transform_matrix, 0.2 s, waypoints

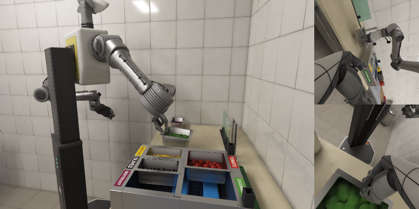R 341 -315 106, 24 -34 -91, -51 75 -42, 0, tips 16 38 134, 25 53 135, 7 54 135, -11 45 61. L 100 -16 214, -55 -80 24, -68 59 43, 104, tips 9 10 133, 25 -112 135, 6 -113 135, -11 -113 131. Base. Camera -319 -1154 490, 58 79 -21, 81 -59 -1
right matrix: -0.826 -0.512 0.237 0.341 -0.564 0.752 -0.342 -0.315 -0.003 -0.416 -0.909 0.106; gripper: 0.000; thumb: 0.016 0.038 0.134; index: 0.025 0.053 0.135; middle: 0.007 0.054 0.135; ring: -0.011 0.045 0.061
left matrix: 0.489 -0.680 -0.546 0.100 -0.076 0.591 -0.803 -0.016 0.869 0.434 0.237 0.214; gripper: 0.104; thumb: 0.009 0.010 0.133; index: 0.025 -0.112 0.135; middle: 0.006 -0.113 0.135; ring: -0.011 -0.113 0.131
base: 0.000 0.000 0.000

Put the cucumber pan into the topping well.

right matrix: -0.987 -0.146 0.063 0.326 -0.158 0.894 -0.418 -0.430 0.005 -0.423 -0.906 0.206; thumb: 0.020 0.069 0.120; index: 0.021 0.039 0.129; middle: 0.005 0.039 0.127; ring: -0.011 0.046 0.060
left matrix: 0.488 -0.681 -0.546 0.100 -0.075 0.591 -0.803 -0.016 0.869 0.433 0.238 0.214
base: 0.000 0.000 0.001
